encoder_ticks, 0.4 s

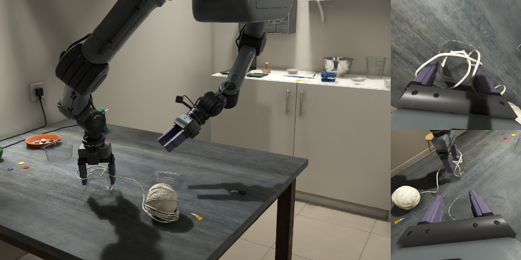R joints 29 38 -109 104 29 -21 -145, 277 7 141, 47 67 -57, 82 -57 0, 60. L joints 30 35 -65 77 -52 -35 -131, 408 198 54, 7 -11 -99, -84 -54 0, 80. Torso joints 608. Base. Camera -529 1090 592, 51 -81 -29, -85 -53 -2
2375,2486,803,3231,2381,1809,401,60,2387,2446,1305,2928,1454,1648,553,80,608,0,0,2048

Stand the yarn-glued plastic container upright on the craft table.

2374,2487,803,3232,2381,1809,401,60,2382,2445,1301,2928,1469,1643,552,77,608,0,0,2048
